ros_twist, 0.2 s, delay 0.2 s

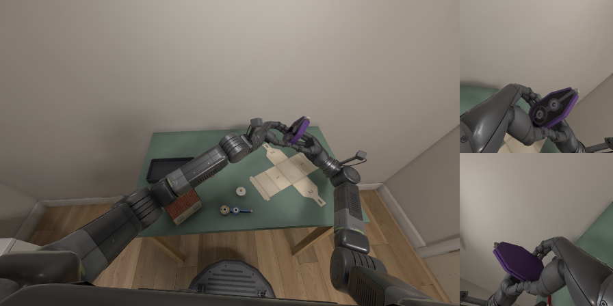R 530 -200 986, 2 95 31, 100 -1 -1, 51, tips 15 12 125, 24 79 126, 6 79 126, -10 40 66, -21 39 59. L 530 -172 996, 3 -93 -36, -100 -3 0, 51, tips 15 -13 124, 24 -80 125, 6 -80 125, -10 -42 56, -22 -42 51. Base. Head 3 50. Camera 71 3 1452, 63 4 -77, 6 -100 0

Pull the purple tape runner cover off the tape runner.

right_twist: {linear: {x: -0.001, y: 0.019, z: 0.006}, angular: {x: 0.00, y: 0.00, z: 0.00}}
right_gripper: {position: 0.049}
right_thumb: {thumb_x: 0.000, thumb_y: 0.000, thumb_z: 0.000}
right_index: {index_x: 0.000, index_y: 0.000, index_z: 0.000}
right_middle: {middle_x: 0.000, middle_y: 0.000, middle_z: 0.000}
right_ring: {ring_x: 0.000, ring_y: 0.003, ring_z: -0.005}
right_little: {little_x: 0.003, little_y: 0.004, little_z: -0.007}
left_twist: {linear: {x: 0.000, y: 0.000, z: 0.000}, angular: {x: 0.00, y: 0.00, z: 0.00}}
left_gripper: {position: 0.036}
left_thumb: {thumb_x: 0.000, thumb_y: 0.000, thumb_z: 0.000}
left_index: {index_x: 0.000, index_y: 0.000, index_z: 0.000}
left_middle: {middle_x: 0.000, middle_y: 0.000, middle_z: 0.000}
left_ring: {ring_x: 0.000, ring_y: 0.000, ring_z: 0.000}
left_little: {little_x: 0.000, little_y: 0.000, little_z: 0.000}
cmd_vel: {linear: {x: 0.000, y: 0.000}, angular: {z: 0.00}}
head: {pan: 0.00, tilt: 0.00}
